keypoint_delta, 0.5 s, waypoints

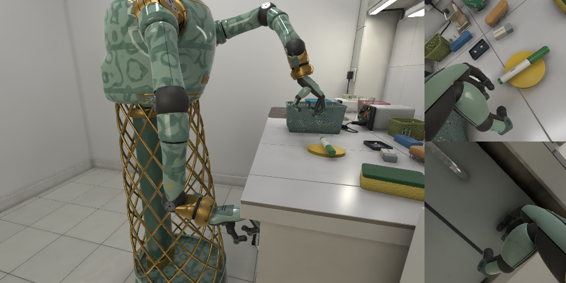R 93 347 414, 58 81 -7, 79 -58 -21, 22, tips 13 16 91, 13 64 92, 5 37 62. L 283 114 668, -31 95 -7, -94 -30 17, 20, tips 13 -16 90, 14 -63 91, 6 -36 62. Camera 957, 0 28 96, 100 1 0

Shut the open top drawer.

R464498512504497498497502500t500500500i500500499m500500500 L501500500t500501500i500500500m500500499
